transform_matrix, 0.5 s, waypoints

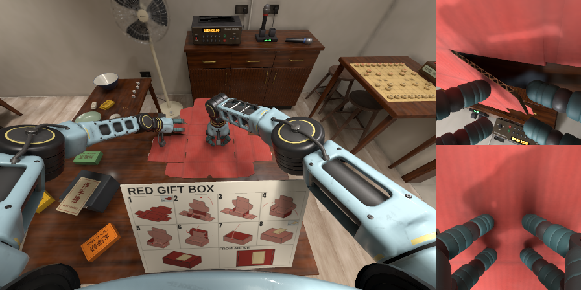R 593 0 21, 12 0 -99, -3 100 0, 24, tips 19 -20 131, 19 20 131, -19 19 131, -19 -19 131. L 681 192 18, 60 -40 -70, 24 92 -32, 25, tips 19 21 109, 19 -21 109, -19 -21 109, -19 21 109. Base. Head 0 53. Camera 122 1 605, 61 0 -79, 0 -100 0
right matrix: -0.992 -0.026 0.124 0.593 -0.026 1.000 0.002 0.000 -0.124 -0.001 -0.992 0.021; gripper: 0.024; thumb: 0.019 -0.020 0.131; index: 0.019 0.020 0.131; middle: -0.019 0.019 0.131; ring: -0.019 -0.019 0.131
left matrix: -0.768 0.237 0.596 0.681 -0.024 0.918 -0.396 0.192 -0.641 -0.318 -0.699 0.018; gripper: 0.025; thumb: 0.019 0.021 0.109; index: 0.019 -0.021 0.109; middle: -0.019 -0.021 0.109; ring: -0.019 0.021 0.109
base: 0.000 0.000 0.000
head: -0.001 0.921

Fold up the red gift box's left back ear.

right matrix: -0.991 -0.028 0.130 0.594 -0.028 1.000 0.002 0.001 -0.130 -0.002 -0.991 0.003; gripper: 0.057; thumb: 0.018 -0.031 0.134; index: 0.019 0.043 0.135; middle: -0.019 0.020 0.131; ring: -0.019 -0.020 0.131
left matrix: -0.851 0.188 0.490 0.681 -0.024 0.918 -0.395 0.142 -0.525 -0.348 -0.777 0.048; thumb: 0.019 0.020 0.109
head: -0.002 0.921
